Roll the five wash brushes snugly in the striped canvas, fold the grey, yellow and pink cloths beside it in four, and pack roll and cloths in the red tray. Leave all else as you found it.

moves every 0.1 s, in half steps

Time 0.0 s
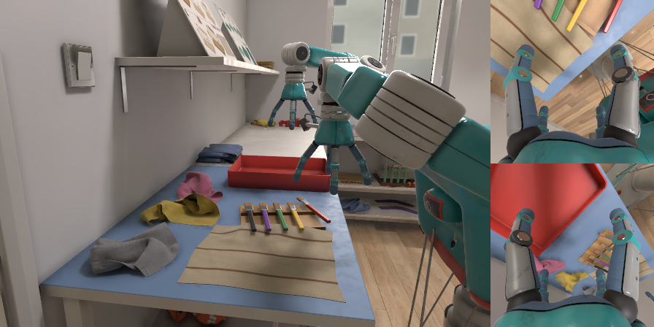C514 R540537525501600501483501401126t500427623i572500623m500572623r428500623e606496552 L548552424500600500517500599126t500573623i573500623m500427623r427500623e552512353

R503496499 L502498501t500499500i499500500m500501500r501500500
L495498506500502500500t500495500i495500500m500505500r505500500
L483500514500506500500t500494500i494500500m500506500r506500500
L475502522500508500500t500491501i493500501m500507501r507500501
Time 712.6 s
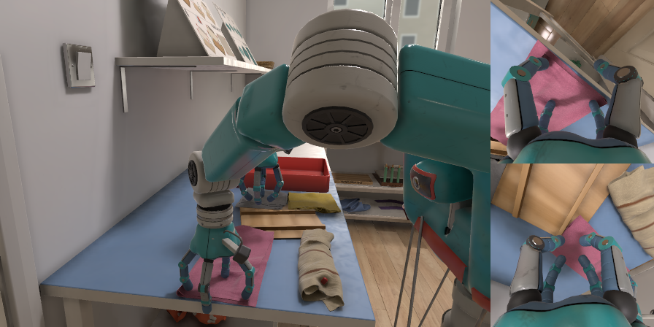C514 R511569439501600500483500402034t500476623i523500623m500523623r476500623e549499500 L490589381500600500478500402088t500549623i552500623m500448623r448500623e524501327

L506500496t500504500i507500500m500494500r491500499
L506500496
L506500496
Li499500500m500498500r497500500
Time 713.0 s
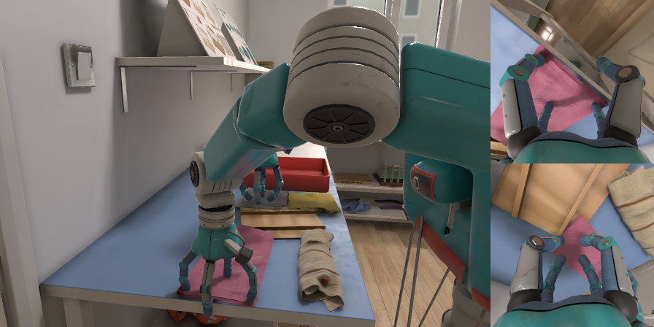C514 R511569439501600500483500401034t500476623i523500623m500523623r476500623e549499500 L491589381500600500478500402096t500553623i558500623m500444623r442500622e524501327

L503498499i496500500m500499500r500500501
L503490499i495500500m500501500r501500501
L503478499r502500501
L502468501m500502500r504500500
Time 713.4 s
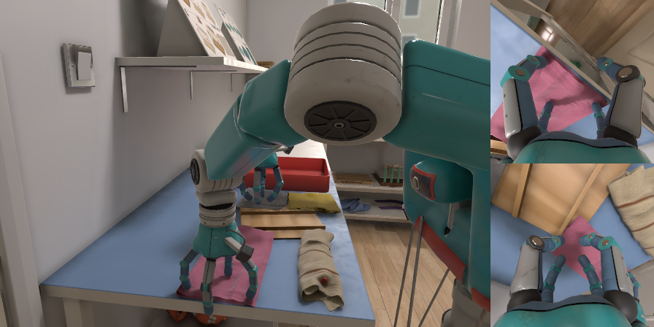C514 R511569439501600500483500401034t500476623i523500623m500523623r476500623e549499500 L491587381500600500478500402096t500553623i554500623m500444623r442500623e525500326

L502462501m500503500r505500500
L500458500
L500456500
L503470499
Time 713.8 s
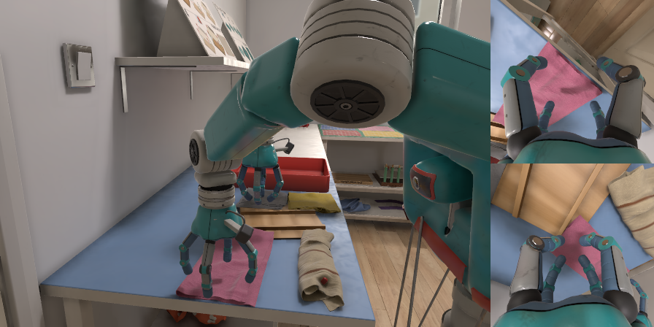C514 R511569439501600500483500401034t500476623i523500623m500523623r476500623e549499500 L491579381500600500478500402094t500553623i554500623m500446623r446500623e526495325

hold
hold
hold
Rt500498501i504500502m500503501r496500501
Rt500486504i515500504m500514504r485500504
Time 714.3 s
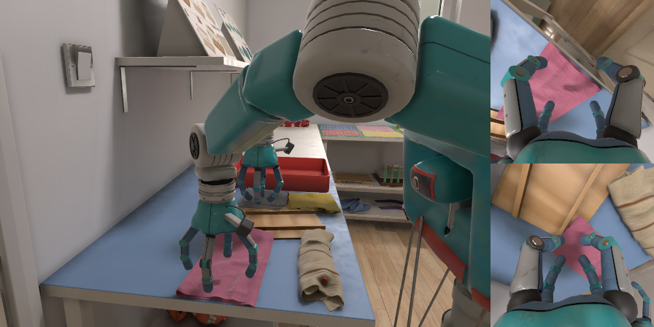C514 R511569439501600500483500402036t500475624i525500624m500525623r475500623e549499500 L491578381500600500478500403093t500553623i554500623m500446623r446500623e526495325

Rt500471504i549500499m500532504r459500502
Rt500458500i558500492m500542500r442500492
Rt500466497i551500487m500537496r448500487
Rt500478496
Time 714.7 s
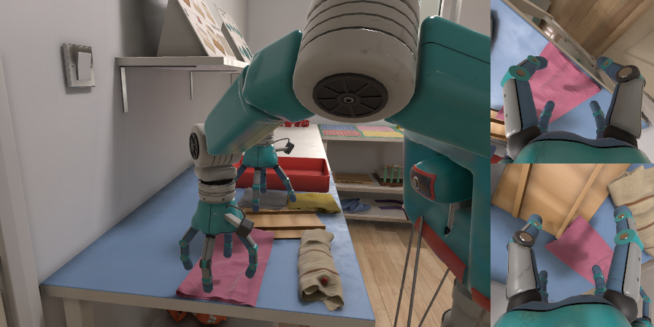C514 R511569439501600500483500402118t500434625i582500619m500565625r419500619e549499500 L491578381500600500478500402093t500553623i554500623m500446623r446500623e526495325

Rt500490497m500511497r485500491
Ri511500492r489500492
Ri509500493r492500493
hold
